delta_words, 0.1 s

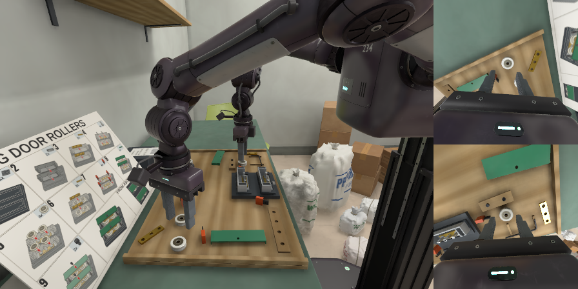R 86 348 779, 0 100 0, 32 0 95, 45. L -91 318 390, 0 100 0, -84 0 55, 45. Base. Camera 1221, -1 36 93, 100 4 0

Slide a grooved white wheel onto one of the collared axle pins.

R right 0 tipaway 0 L left 5 near 5 tipaway 0 B500500500
